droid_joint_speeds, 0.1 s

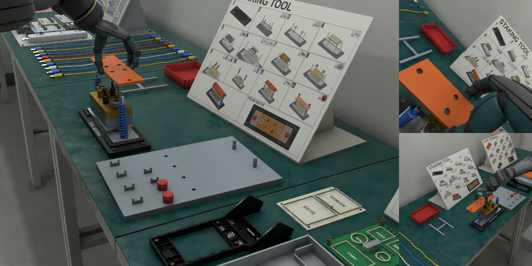R joints 59 82 91 129 -120 74 78, 467 92 130, 1 0 -100, 100 -1 1, 50, tips 13 6 105, 18 68 105, 4 69 105. Torso joints 579. Base. Camera 176 -869 434, 42 81 -42, 89 -46 1

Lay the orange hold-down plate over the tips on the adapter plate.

[0.43, 0.02, -0.09, 0.31, -0.10, -0.14, -0.05, 0.56, 0.000, 0.000, 0.000, 0.000, 0.000, 0.000, 0.000, 0.000, 0.000, 0.000, 0.000, 0.000, 0.00]
